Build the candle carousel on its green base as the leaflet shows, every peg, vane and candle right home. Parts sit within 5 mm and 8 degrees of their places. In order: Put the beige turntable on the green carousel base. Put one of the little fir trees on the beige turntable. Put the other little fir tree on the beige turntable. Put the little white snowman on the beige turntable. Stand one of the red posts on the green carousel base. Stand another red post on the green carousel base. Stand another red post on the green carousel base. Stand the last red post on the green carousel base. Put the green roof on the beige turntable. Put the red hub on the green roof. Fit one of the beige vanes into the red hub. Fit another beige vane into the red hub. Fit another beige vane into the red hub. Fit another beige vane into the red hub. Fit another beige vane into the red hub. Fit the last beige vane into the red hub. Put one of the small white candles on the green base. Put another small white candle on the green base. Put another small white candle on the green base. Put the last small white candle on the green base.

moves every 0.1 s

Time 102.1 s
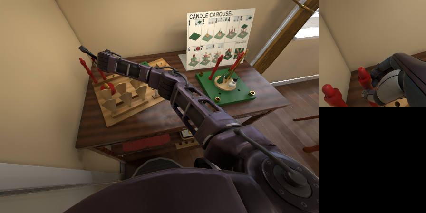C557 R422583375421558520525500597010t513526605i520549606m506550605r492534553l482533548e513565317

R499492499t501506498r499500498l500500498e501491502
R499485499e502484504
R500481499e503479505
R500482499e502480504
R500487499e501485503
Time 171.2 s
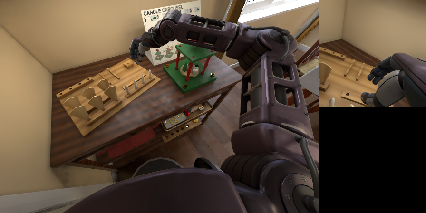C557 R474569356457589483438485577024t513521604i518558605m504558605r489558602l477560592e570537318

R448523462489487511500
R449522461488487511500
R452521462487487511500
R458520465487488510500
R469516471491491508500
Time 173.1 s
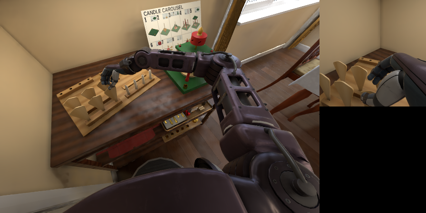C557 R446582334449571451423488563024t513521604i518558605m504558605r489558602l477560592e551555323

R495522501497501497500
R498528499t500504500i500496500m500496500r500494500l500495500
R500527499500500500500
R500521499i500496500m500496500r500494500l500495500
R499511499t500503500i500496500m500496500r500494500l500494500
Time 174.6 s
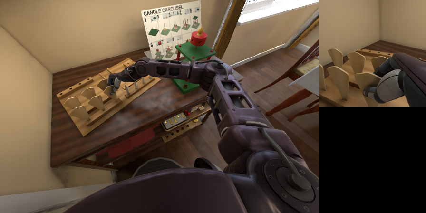C557 R446592334450571450424492564001t513530605i518544606m504543605r489541602l476543592e550561322

R499479499t500508498i499497499m500498500r501497500l500497500e499484503
R499486499m500498500r501499500e500488502
R499494499i500495499
Rt500506498i500494498
hold
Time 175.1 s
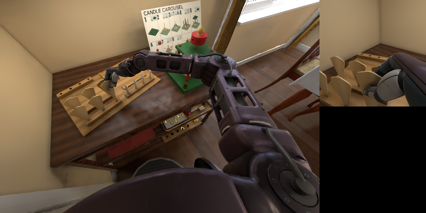C557 R446586334450571450424492564000t513532604i518545606m504543605r490540602l476540592e550556323

hold
R501489499504501501500
R503478500508502503500
R512466504515505505500
R521461507521506507500
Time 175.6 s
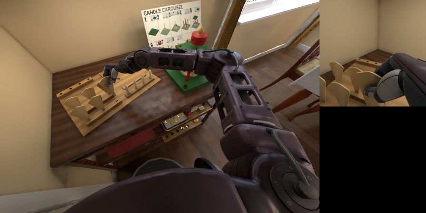C557 R448579336446574459426482565000t513532604i518544606m504543605r490540602l476540592e554551323

R532461512526507509500
R541467515528508509500
R548475518529508509500
R553481519529508509500
R557487521529507508500
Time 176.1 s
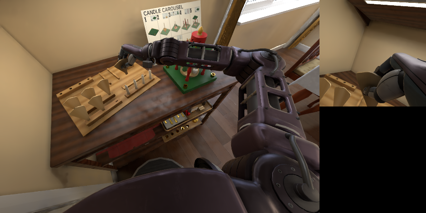C557 R468563345432574503440443556000t513532604i518544606m504543605r490540602l476540592e576550315

R560492520529507507500
R562495519529507507500
R564498518529506506500
R566501517528506504500
R566503515527506502500
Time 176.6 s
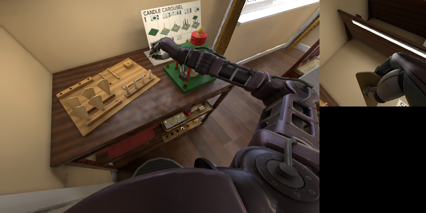C557 R499560356428554543453416526000t513532604i518544606m504543605r490540602l476540592e598562296

R566504512526505501500
R566504509525505499500
R566505504524505497500
R565505499522505494500
R557504495518504491500
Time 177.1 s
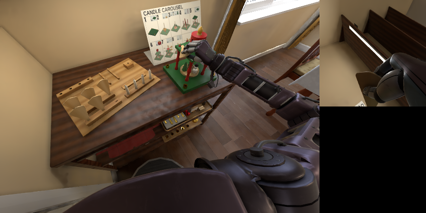C557 R529561359433535566451413497000t513532604i518544606m504543605r490540602l476540592e609564277

R545502493514503489500t501506498i500496498
R529500496509502490500
R517499499506502492500
R508499501
hold
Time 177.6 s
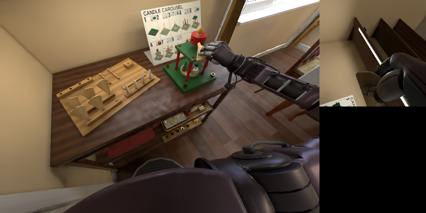C557 R547562358441532575438424483000t513532604i518544605m504543605r490540602l476540592e613552271

hold
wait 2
R499500500
R499500502500501499500
R500500505499502498500
R500500506499503498500
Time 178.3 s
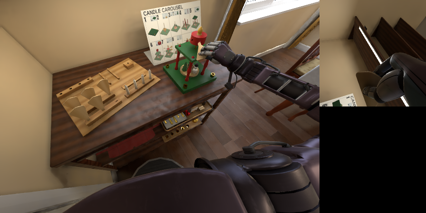C557 R547562359443533575437424484000t513532604i518544605m504543605r490540602l476540592e613553271

R500500507
R499500506
R499500507
R499499506
hold
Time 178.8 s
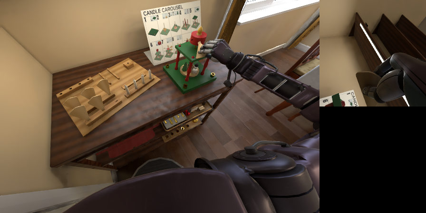C557 R547562362444534576436425486000t513532604i518544605m504543605r490540602l476540592e612556273

hold
hold
hold
R500500505i499497499m500498498
R500500510500500501500
R499499513500501501500
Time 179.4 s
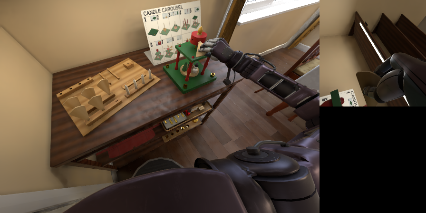C557 R547562365444533576436424486000t513532604i518545606m504543604r490540602l476540592e611558275

R498499512
R495501507501505500500t499506499i500496499
R491502502503509500500
R484502500503516500500
R478501502502522500500
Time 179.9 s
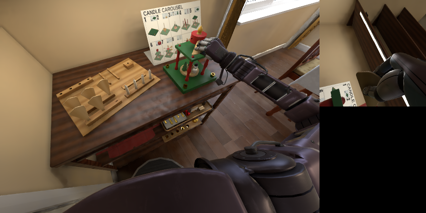C557 R543562368457530585435424494000t513532605i518545606m504543604r490540602l476540592e610563275

R475501504500525500500
R477501506500526499500
R478500508500526500500e453569512
R479499510500526500500e441562518
R479498513500526500500e433554522
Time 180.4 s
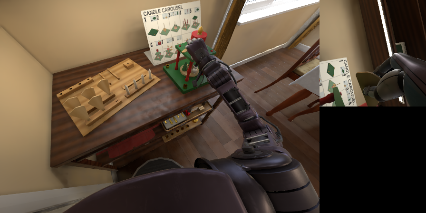C557 R534563372497531595438425523000t513532605i518545606m504543604r490540602l476540592e592594279

R480499514500526500500e426544523
R481499516501526500500e424533522
R483499517501526500500m500499500e425523519
R485499515500522500500
R489499512500518500500
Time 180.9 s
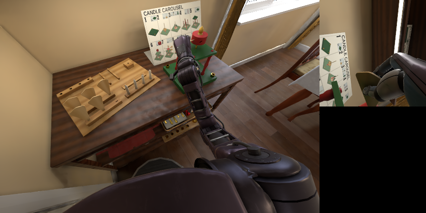C557 R528563380535531588453424546000t513532605i518545606m504543605r490540602l476540592e557609289

R492499506500510500500
R494499501
hold
hold
hold
Rt500503499i500498499m500499500
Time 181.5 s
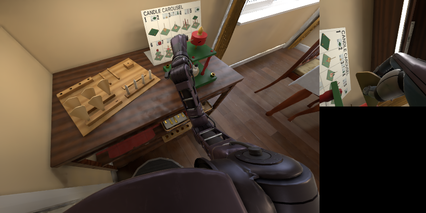C557 R527563381540531586456424548000t513532605i518545606m504543605r490540602l476540592e549610291

Rt501500500i500499500m500499500
Rt500498500i500502500m500502500r500502500l500502500
Rt500496500i500504500m500505500r500505500l500504500
Rt499490499i500514500m500512500r500515500l500512500
Ri500511499m500512500r500514501l500515500
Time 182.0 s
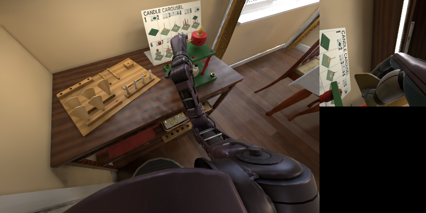C557 R527563381540531586456424548014t513525605i518553606m503551605r490549602l476548592e549610291

Rt500494499r500510500
Rt500499500r500505500l500507500
Rl500504500
Ri500499500
hold
hold
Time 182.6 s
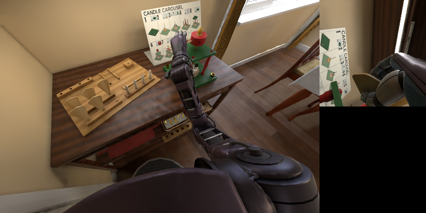C557 R527563381540531586456424548022t513522605i518557605m503557605r490557603l477558592e549610291

R490500495
R480501490t500499500i500501500m500501500r500501500l500501500
R471501485e486503498
R468502484500499500500e495500501
R469504483500491503500e506500499
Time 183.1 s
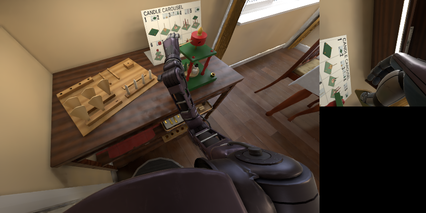C557 R517563376540531586456424548023t513521605i518557605m503557605r490558603l477559592e545611290

R472508484499483506500
R475513485498475509500
R477517486497472510500
R479519486495471511500
R480520486493470511500
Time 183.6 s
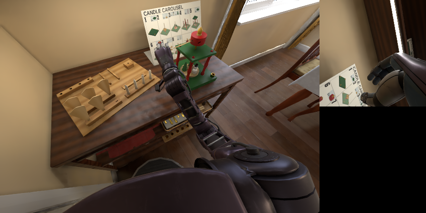C557 R504570370500538593451419533023t513521605i518557605m503558605r490558603l477559592e556612286

R478519484490471511500
R475518483487472511500
R471516480484473510500
R468514478481474509500
R464511475478476507500
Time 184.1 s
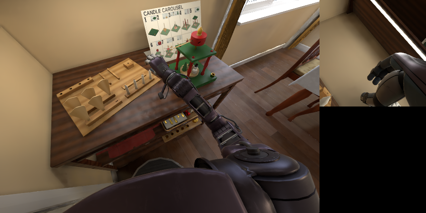C557 R489580360452552571452417529023t513521605i518557605m503558605r490558603l477559592e571605288

R461508474476479505500
R458505472474481503500
R455502470473483502500
R453500468472484500500e475485527
R451498467471486498500e468485528
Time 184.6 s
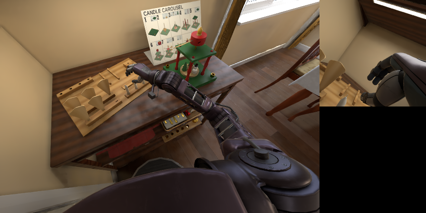C557 R467583345433570525445431547023t513521605i518557605m503558605r490558603l477559592e565597300

R451496468470487496500e463483528
R451495468470489495500e457484524
R453494469471490493500
R455495469471491492500
R461496474474493492500
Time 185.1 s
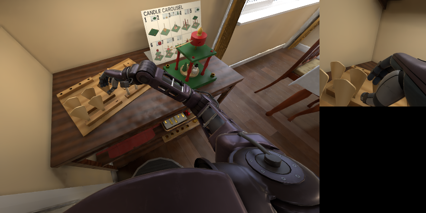C557 R444581328440576474430466562023t513521605i518557605m503558605r490558603l477559592e544590311

R469497479478494493500
R477499484485496495500
R483502489491498497500
R490502493496499499500
hold
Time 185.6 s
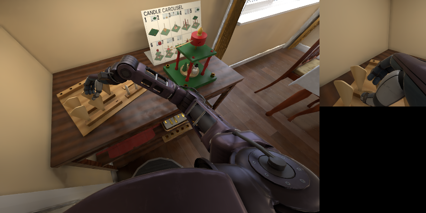C557 R434581320448571452424487563023t513521605i518557605m503558605r490558603l477559592e532586313

R500500499500500500500
hold
hold
hold
R497505501498500499500
R495513502497500497500
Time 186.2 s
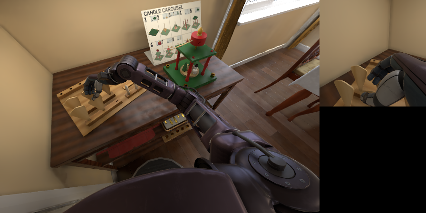C557 R434582320448571451424488564023t513521605i518557605m503558605r490558603l477559592e532587313

R496522502
R498527500t500505500i500496500m500496500r500494500l500495500
R500526499
R500521499t500505500m500495500r500494500l500494500
R500511499t500505500i500496500m500495500r500494499l500494500
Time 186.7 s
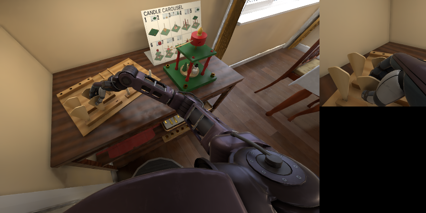C557 R433593321450571450423491564015t513526605i518554605m503554605r490552603l476555592e532591310

Rt500504500i500496500m500495500r500494500l500494500
R500500499t500505500i500496500m500495500r500494500l500494500
Rt500505500i500496500m500495500r500495500l501494500
Rt500505500i500496500m500495500r500495500l501495500
Rt500505500i500496500m500495500
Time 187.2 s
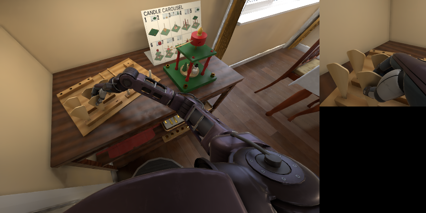C557 R433594321450571450423491564002t513532605i518548605m503546605r489544602l477545592e532592309

Ri500495500m500496500
R499498499t500504499i499499500m500500499r500498499l500498500
R499491499t500508497i499498499m500499499
R499483500
R499478500t500509497i500495498m500497499l500498499
